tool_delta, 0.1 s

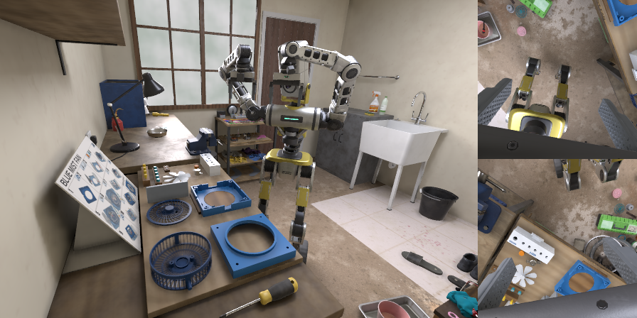R 19 122 1184, 0 100 0, 95 0 -31, 110. L 204 121 1011, 0 100 0, -95 0 31, 110. Base. Camera 514, 1 36 93, 100 -3 0

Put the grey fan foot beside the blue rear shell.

R500500500 L500501500500500500500 B545497428
